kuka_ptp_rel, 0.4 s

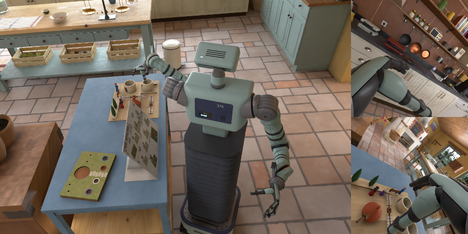R joints -53 -2 108 131 85 -103 51, -223 -572 1133, -2 -20 -98, -18 -96 20, 81, tips 13 -10 103, 18 89 104, 3 90 105. L joints -10 21 14 131 57 -42 80, 426 288 1120, 65 -76 -9, -76 -65 -3, 81, tips 13 10 103, 18 -89 104, 3 -89 105. Torso joints 355. Base. Camera 1036 224 2134, -67 -30 -68, -35 93 -6

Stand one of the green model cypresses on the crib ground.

R: PTP_REL {A1 0.00, A2 -0.09, A3 0.12, A4 -0.11, A5 0.09, A6 0.11, A7 -0.21}
L: PTP_REL {A1 -0.16, A2 0.06, A3 0.06, A4 0.12, A5 0.11, A6 0.10, A7 -0.05}
SET_base({forward 12.3, left -12.0, turn_left 6.54})
